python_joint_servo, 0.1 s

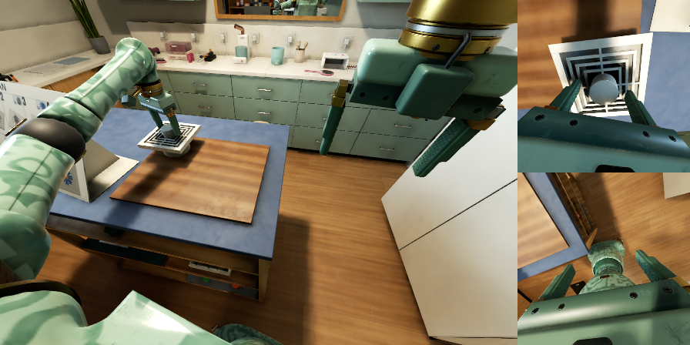R joints 138 22 -91 103 -94 116 -137, 411 -52 1108, 0 0 -100, 0 -100 0, 110. L joints 86 55 -50 60 119 -135 -141, 575 514 927, 0 -1 -100, 18 98 -1, 80. Torso joints 229. Base. Camera 190 29 1262, 64 24 -73, 35 -94 0
right.servo_j([2.415, 0.386, -1.595, 1.797, -1.636, 2.016, -2.387])
right.gripper.move(0.110)
left.servo_j([1.497, 0.955, -0.881, 1.053, 2.078, -2.357, -2.455])
left.gripper.move(0.080)
torso.move(0.229)
base.move(0.000, 0.000, 0.000)

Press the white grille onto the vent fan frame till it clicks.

right.servo_j([2.414, 0.387, -1.595, 1.799, -1.636, 2.016, -2.385])
left.servo_j([1.617, 0.971, -0.942, 1.071, 2.233, -2.507, -2.320])
